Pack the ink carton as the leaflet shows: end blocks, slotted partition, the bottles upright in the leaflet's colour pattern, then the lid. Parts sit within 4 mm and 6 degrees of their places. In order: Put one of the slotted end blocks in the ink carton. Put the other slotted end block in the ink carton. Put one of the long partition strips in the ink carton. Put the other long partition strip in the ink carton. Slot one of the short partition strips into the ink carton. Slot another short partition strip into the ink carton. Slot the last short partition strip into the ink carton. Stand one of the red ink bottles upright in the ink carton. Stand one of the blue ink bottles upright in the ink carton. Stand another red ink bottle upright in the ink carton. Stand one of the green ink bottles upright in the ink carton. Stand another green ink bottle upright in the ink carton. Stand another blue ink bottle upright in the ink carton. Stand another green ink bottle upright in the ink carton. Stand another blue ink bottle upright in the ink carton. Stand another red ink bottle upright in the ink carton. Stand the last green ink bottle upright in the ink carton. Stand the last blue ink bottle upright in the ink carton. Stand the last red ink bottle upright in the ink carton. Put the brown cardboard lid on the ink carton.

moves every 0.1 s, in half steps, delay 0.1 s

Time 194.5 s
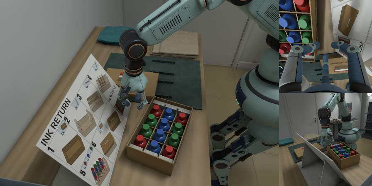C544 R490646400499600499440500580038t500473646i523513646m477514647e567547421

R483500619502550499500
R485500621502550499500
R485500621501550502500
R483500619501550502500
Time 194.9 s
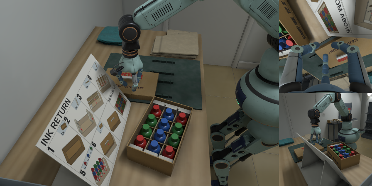C544 R486646429499600499479501598038t500473646i523513646m477514647e566546436

R483500615502546499500
R486504598502540499500
R490510574500532500500
R494514545501518502500
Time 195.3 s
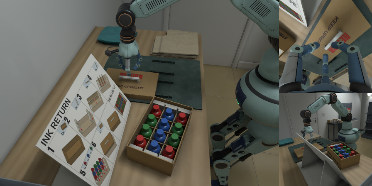C544 R483647452499600499512501599038t500473646i523513646m477514647e564550446

R496516522501508502500
R500514507
R500508500
hold
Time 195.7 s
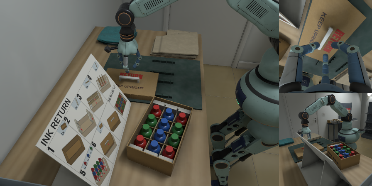C544 R483650457499600499518501598038t500473646i523513646m477514647e563552447

hold
R500500500
hold
R500504500
R502518499502500499500
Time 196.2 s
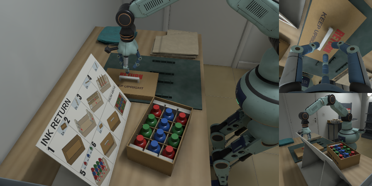C544 R483650457499600500518501598038t500473646i523513646m477514647e563552447

R504536499
R504550499
R500552500t500506500i496498501m506497500
R500542500t500511500i491495501m510494500
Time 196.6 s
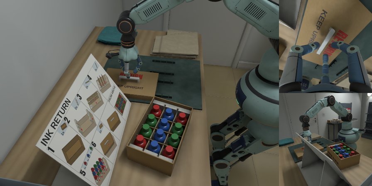C544 R483659457499600500518500598036t500474646i523513646m478513647e560556447

R500530500t500508500i493496500m504497499
R500516500t500504499i495497498m506496498
Rt500506497i492495495m509494495
Rt500508496i491494495m511493495
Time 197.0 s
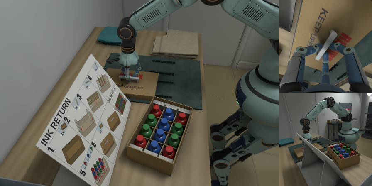C544 R483663457499600500518500598021t500482646i516510646m484509646e559558447

hold
Rt500508497m506495497
Ri497496498m504494497
R500494500t500509496i497495498m503494498
R500474500
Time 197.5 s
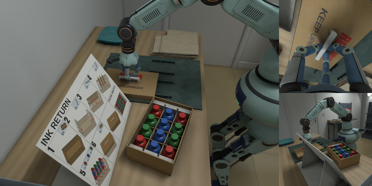C544 R483663457499600500518500598014t500482646i511508644m490508644e559557447

R502448499
R507416500t500508497i495496498m506495497
R519396499500498500500
R545396496502492499500
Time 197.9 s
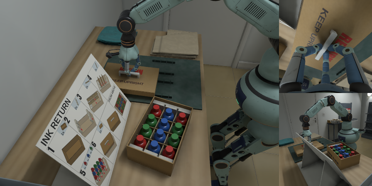C544 R484650457499600500518500598013t500482646i511508644m490508644e565548447

R573414494501488497500
R598444492499484498500
R613474489499480498500
R617490484499476496500t500508496i498495497m503494497
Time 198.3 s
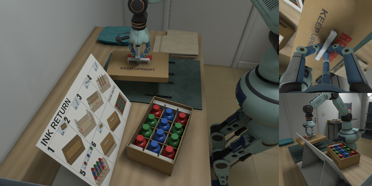C544 R501634455499600501508500600012t500482646i509508644m492508644e582530445

R613498471499472496500
R587502439498460497500
R554502408497448495500
R518502390497442495500
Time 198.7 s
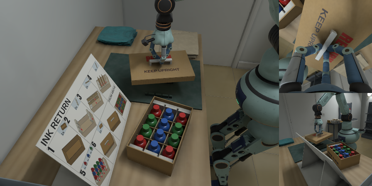C544 R522634445500600500481500598012t500482646i510508643m492508644e594521440

R487500384497444495500
R469500381497446495500
R458502384495448496500i498496499m502494498
R451502386496450498500
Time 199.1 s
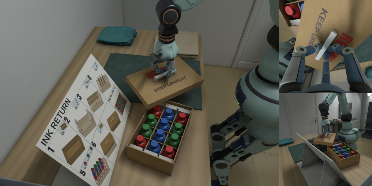C544 R519634420504600500443502582012t500482646i510507643m492508644e589525431

R446500390494452499500
R444500391494454499500
R443502396494456499500
R452506414494464499500
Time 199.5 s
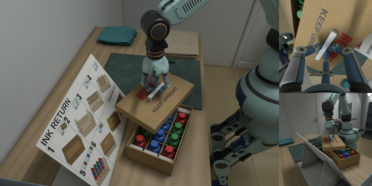C544 R508634396506600499418506557012t500482646i510508644m491508644e578535420

R462510436497472499500
R476512461497482499500
R488514479498492501500t500509496i499495498m501493498
R496512493498498501500
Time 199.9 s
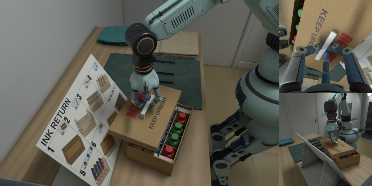C544 R501636384507600498409508541012t500482646i510508644m491507644e572543415

R498508501
R499504503t500508496i497496498m504496497
hold
hold
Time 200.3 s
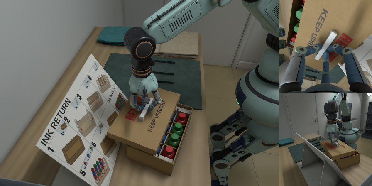C544 R500638384507600498409507540012t500482646i510507643m492507644e572543415

hold
R525502491
R549506479500502500500
R561508476499504498500
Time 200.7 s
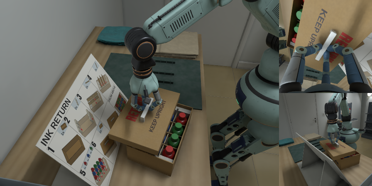C544 R502638383507600497409507540012t500482646i510507643m492508643e573542415

R561508476
R542506484499502498500
R522504490t500508497m502494498
R508502497
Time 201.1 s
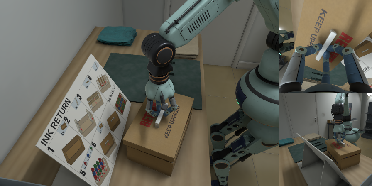C544 R514640378507600497410508542012t500482646i510507643m492508643e579536413

hold
hold
R500508500499500498500
R500518500496502498500
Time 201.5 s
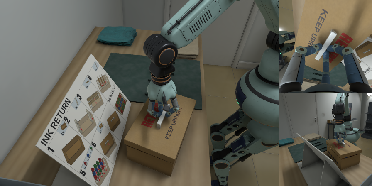C544 R515640378508600496410509542012t500482646i510507643m492507644e579536413

R500524500
R498526501
R500530500
R500538500t500506497i499498499m501497499
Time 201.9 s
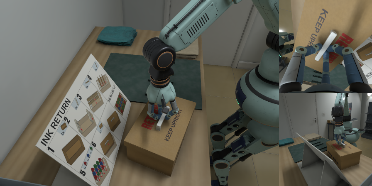C544 R515644378508599495410510543010t500482646i508507643m493507643e577538413

R500528500t500501500i501500500m499500500
R500522500t500494502i502502501m498503501
Rt500492503i504504502m496504502
Rt500490503i506504502m494505502
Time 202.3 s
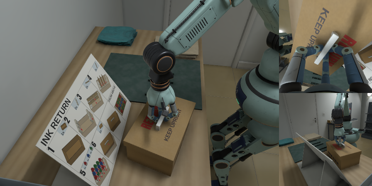C544 R515647378509599494410510543006t500486643i508505641m493505641e576539413

Rt500487504i512507504m487508504
Rt500485505i516509506m483510506
Rt500483506i518511507m480511507
R502518499t500482506i520512508m479512508
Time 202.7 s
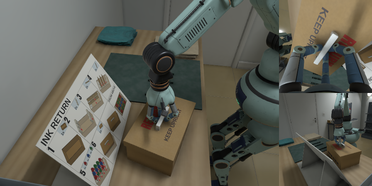C544 R515647378508599494410510543014t500482643i512507641m489507641e576539413

R502510499t500483505i521512508m478512508
R502502499t500486503i521512507m478512507
R501498502t500496501i520511507m479511507
R499496503503498501500t500507499i518509505m482509505
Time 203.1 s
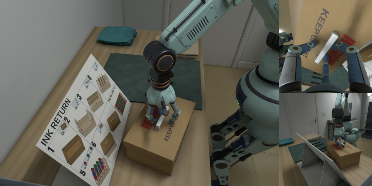C544 R515645377508600495410510543048t500464649i525515647m474515647e577538413

R499494503t500510498
R500492500t500510499i498499501m502499501
R500492500t500514499i485492498m516491498
R500494500t500509500i482490497m518490497
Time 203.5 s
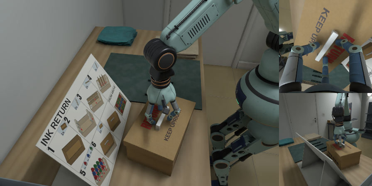C544 R515643378508600496410509542045t500477647i529517650m470517650e578537413

Rt500507499m516491497
Ri492495498
Ri497498499m503499499
Rt500505498i495497498m503497498
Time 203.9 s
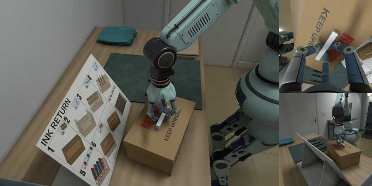C544 R515643378508600496410509542022t500482647i517510647m484510647e578537413

R500498500t500509496i492495496m507495496
R500494500t500511495i490493494m509493494
R500490500501500502500t500509496i491494495m509494495
R504492499502500503500t500510496i492493496
R508494497502498506500i495494497
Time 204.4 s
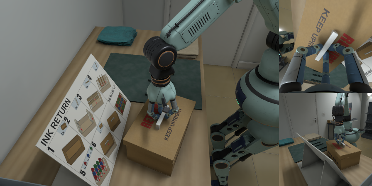C544 R515642378507600496410508542015t500484646i511509645m488509645e579536413

R508494497502496506500t500509496i494494497m506494497
R507494496503498505500
R505498497502500503500
R503498498502500503500
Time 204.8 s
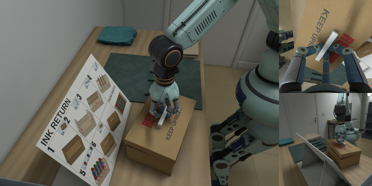C544 R516641377503600498409504541013t500484647i510509645m490509644e581534413

R500498500501498502500
R500500500
hold
hold
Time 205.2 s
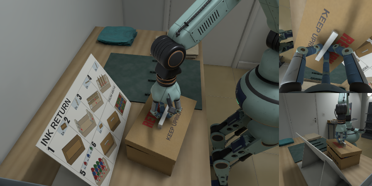C544 R517641377502600499409502541013t500484647i510509645m490509644e582534413

R503500501497500502500
R504500499494500502500
R504502499
R500504500
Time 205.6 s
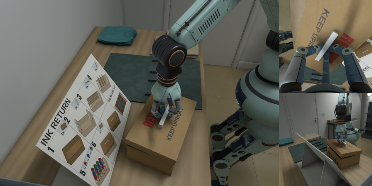C544 R517641377501600496409503541013t500484647i510509645m490509644e582533414

R500508500
R498512501
R497512502
R492510503499500498500
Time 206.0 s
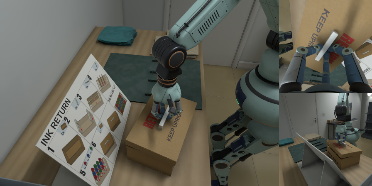C544 R517643377501600496409503541013t500484647i510509645m490509644e581534414

R492510503497500495500
R494512502497500492500
R497512502498500494500
R498512501497500495500i496493497m504494497
